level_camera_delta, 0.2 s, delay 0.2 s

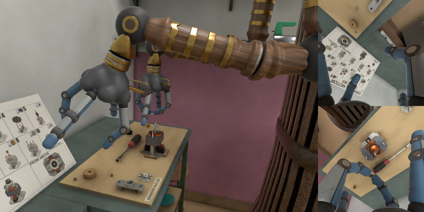R -16 302 937, -1 100 1, -97 -1 23, 10, tips 0 -14 162, 133 0 169, 0 16 163, -121 0 174. L -176 224 543, -42 91 2, 87 41 -26, 103, tips 0 62 179, 146 0 157, 0 -60 179, -145 0 158. Base. Camera 471, 1 27 96, 100 -4 0

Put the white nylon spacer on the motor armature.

R513504454499507499490t500502499i500500500m500495497r500500500 L500500500500500500503t500499500i500500500m500498500r499500499 B500500500
